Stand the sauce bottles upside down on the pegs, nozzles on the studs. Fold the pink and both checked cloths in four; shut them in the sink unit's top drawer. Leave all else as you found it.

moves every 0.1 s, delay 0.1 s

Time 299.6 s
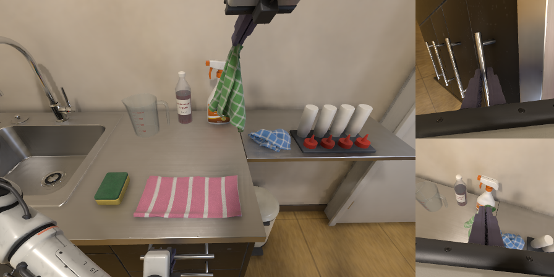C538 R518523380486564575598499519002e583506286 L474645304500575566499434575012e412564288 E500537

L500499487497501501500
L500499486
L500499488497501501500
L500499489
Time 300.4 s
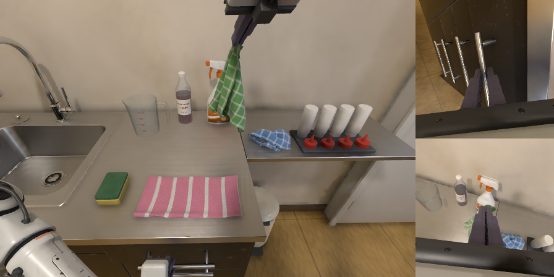C537 R518523380486564575598499519002e583506286 L474645298501578563499437578012e412565288 E500537

L499499494498500502500
hold
L499499497
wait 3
L499499496499501501500
L499499494498501501500
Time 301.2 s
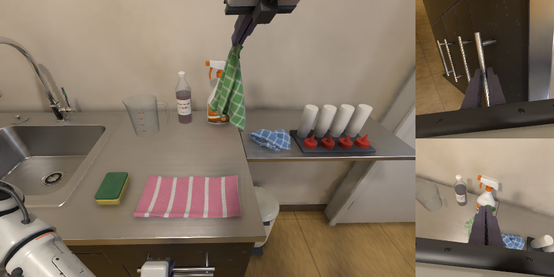C537 R518523380486564575598499519002e583506286 L474645297500579562499438579012e412566288 E500537

L499500490495501501500
L499500487493501501500
L499500483492501502500
L499500480490501502500e500494502
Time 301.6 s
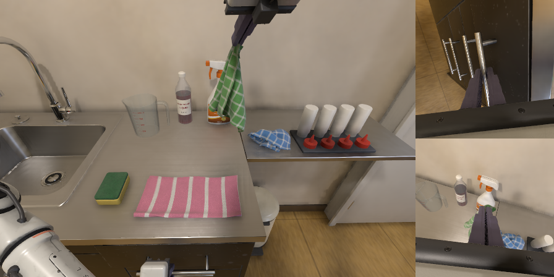C537 R518523380486564575598499519002e583506286 L474645293501583556499444583012e410565287 E500537

L499500478488501502500
L498500478488501502500
L498501478489501502500
L498501478489501502500
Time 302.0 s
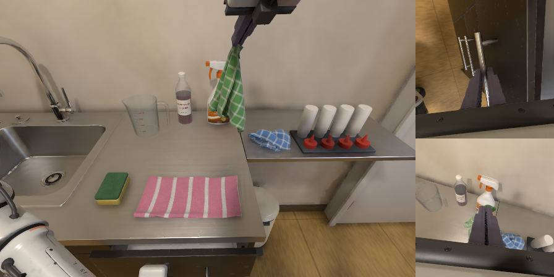C537 R518523380486564575598499519002e583506287 L474645285501590543499457590012e409563287 E500537

L498501478489501502500
L498501478490502502500
L497501478491502503500
L497501477491501503500
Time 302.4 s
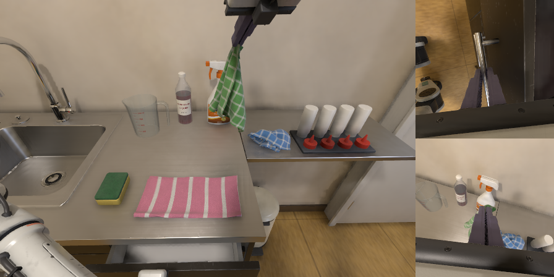C537 R518523380486564575598499519002e583506287 L475645277501595531499469595012e408563287 E500537

L497502477491501502500
L497502477490501502500e501499501
L497502478491502502500e502498502
L496502479491502503500
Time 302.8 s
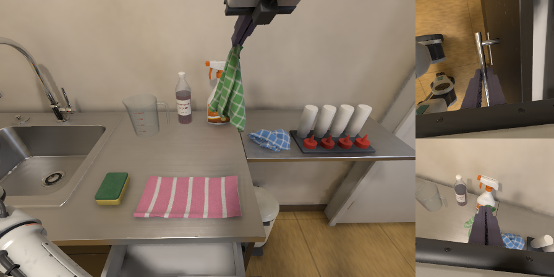C537 R518523380486564575598499519002e583506287 L475645269501598519499481598012e407563287 E500537

L496502481492502503500
L496502484493502502500
L496502488
L496502491496502503500
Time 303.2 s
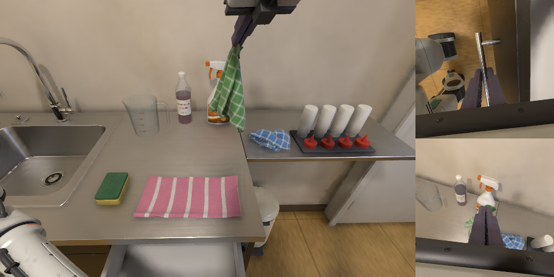C537 R518523380485564575598499519002e583506287 L475645263502599511499489599012e407564286 E500537

hold
hold
hold
B495500500
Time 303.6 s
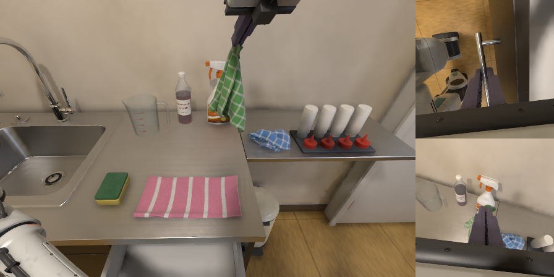C537 R518523380486564575598499519002e583506287 L475645262501600510499490600012e407564287 E500537

B483500500
B469500500
B462500500
B466500500
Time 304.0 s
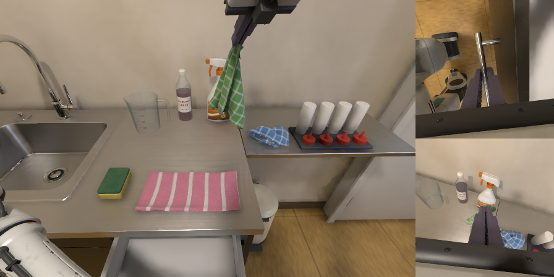C538 R518524380485564575598499519002e583506284 L475645263501600510499490600012e407564284 E500537

B480500500
hold
hold
hold
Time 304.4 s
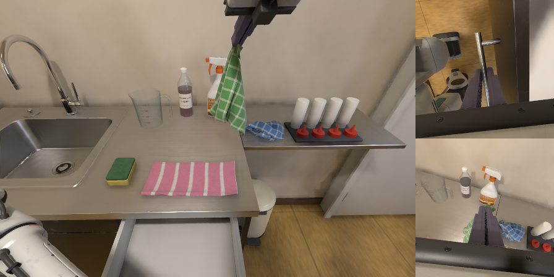C537 R518523380486564575598499519002e583506286 L475645261501600509499491600012e407564286 E500537

hold
hold
hold
L500500500500500500500
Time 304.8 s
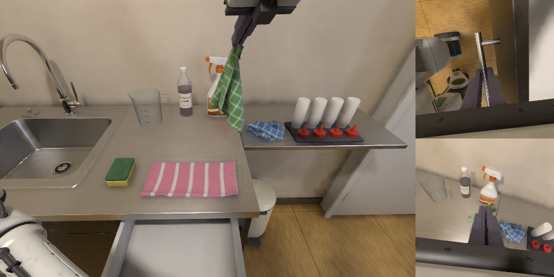C537 R518523380485564575598499519002e583506287 L475645262501600509499491600012e407564287 E500537

hold
hold
hold
hold
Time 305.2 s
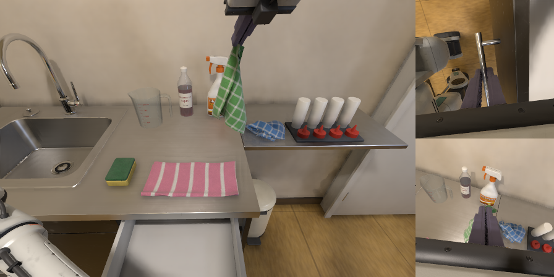C537 R518523380486564575598499519002e583506287 L475645262501600509499491600012e407564287 E500537

hold
hold
hold
hold
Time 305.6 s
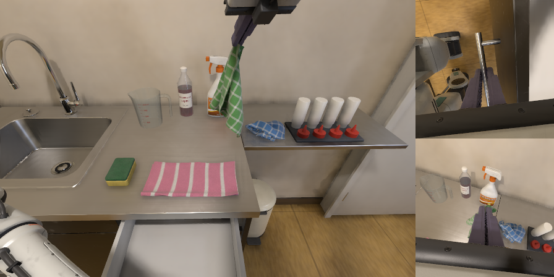C537 R518523380486564575598499519002e583506287 L475645262501600509499491600012e407564287 E500537

hold
hold
hold
L500500500500501500510
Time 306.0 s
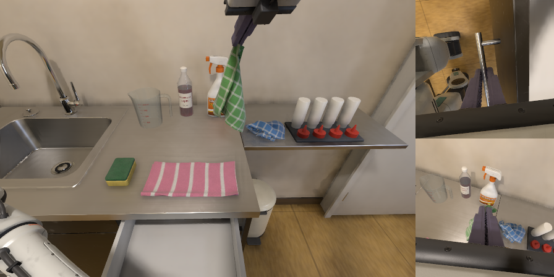C537 R518523380486564575598499519002e583506287 L475645262501600509499491600012e407564287 E500537

L500500500500501500509
hold
hold
hold
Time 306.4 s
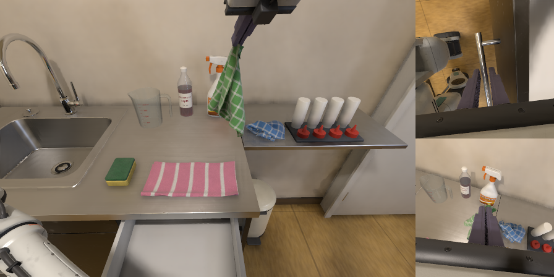C537 R518523380486564575598499519002e583506287 L475645262501600509499491600022e407564287 E500537

hold
hold
hold
hold
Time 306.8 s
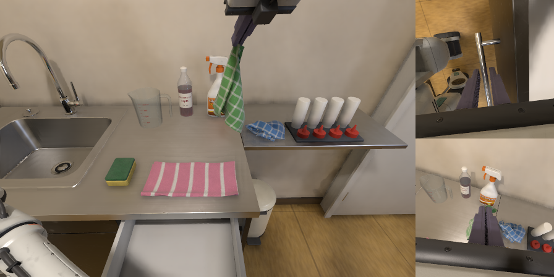C537 R518523380486564575598499519002e583506287 L475645262501600509499491600021e407564287 E500537

hold
hold
hold
hold
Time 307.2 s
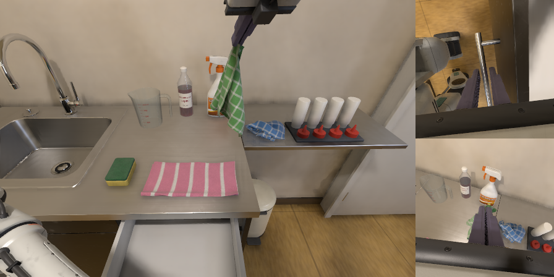C537 R518523380486564575598499519002e583506287 L475645262501600509499491600021e407564287 E500537

hold
hold
hold
hold
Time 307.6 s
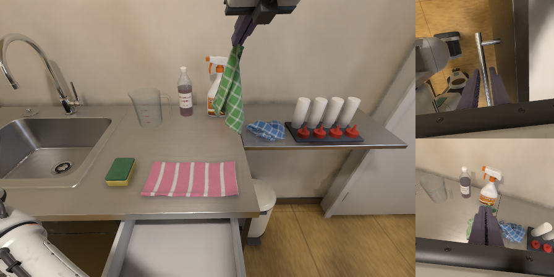C537 R518523380486564575598499519002e583506287 L475645262501600509499491600021e407564287 E500537

hold
hold
hold
hold
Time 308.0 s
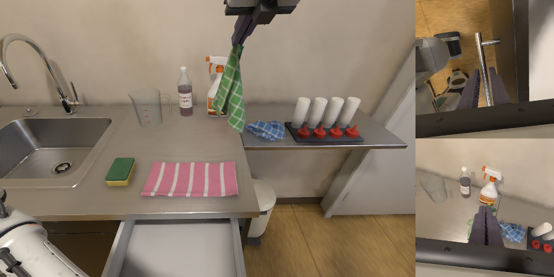C537 R518523380486564575598499519002e583506287 L475645262501600509499491600021e407564287 E500537

hold
hold
hold
hold
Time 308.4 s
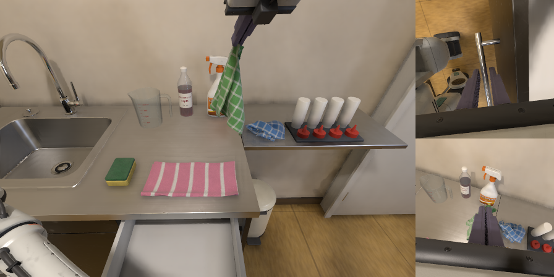C537 R518523380486564575598499519002e583506287 L475645262501600509499491600021e407564287 E500537

hold
hold
hold
hold
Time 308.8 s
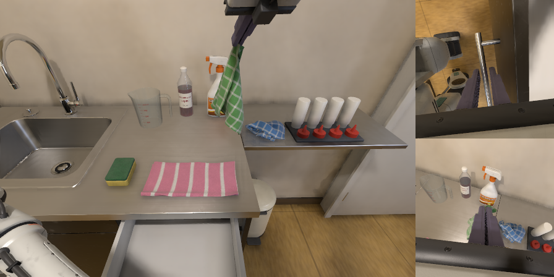C537 R518523380486564575598499519002e583506287 L475645262501600509499491600021e407564287 E500537

hold
hold
hold
hold
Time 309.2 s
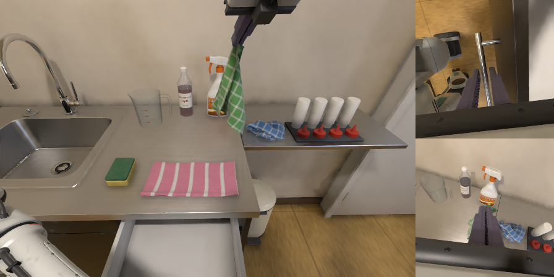C537 R518523380486564575598499519002e583506287 L475645262501600509499491600021e407564287 E500537

hold
hold
hold
hold
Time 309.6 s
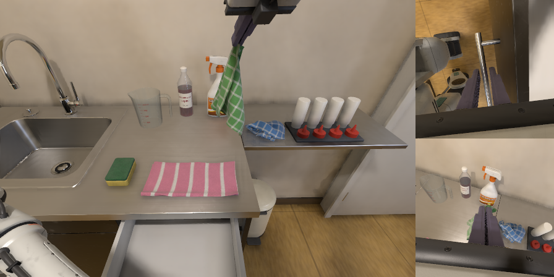C537 R518523380486564575598499519002e583506287 L475645262501600509499491600021e407564287 E500537

hold
hold
hold
hold
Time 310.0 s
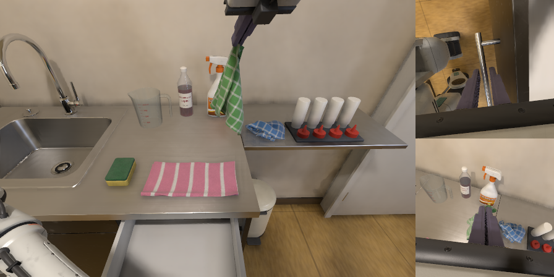C537 R518523380486564575598499519002e583506287 L475645262501600509499491600021e407564287 E500537

hold
hold
hold
hold
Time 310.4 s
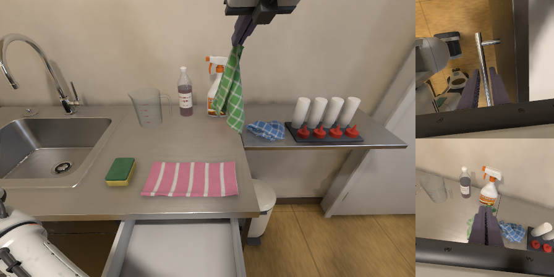C537 R518523380486564575598499519002e583506287 L475645262501600509499491600021e407564287 E500537

hold
hold
hold
L499498500499500500500
L499496500498500500500
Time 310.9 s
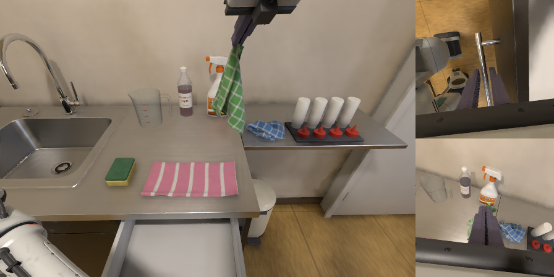C537 R518523380486564575598499519002e583506287 L475645262501600508499492600021e407564287 E500537

L499492500496500500500
L498489500494500501500
L497486500493500501500
L497484499491500501500
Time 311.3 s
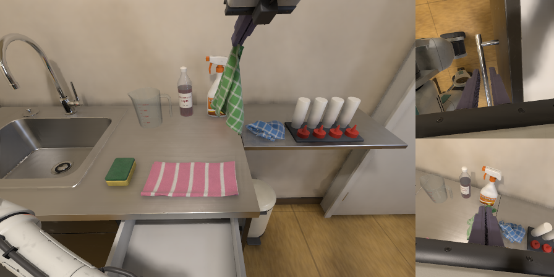C537 R518523380486564575598499519002e583506287 L474640262500600500499500600021e404559287 E500537

L497482498489500500500
L497480498488500500500
L498479499487500500500
L499479501487500500500
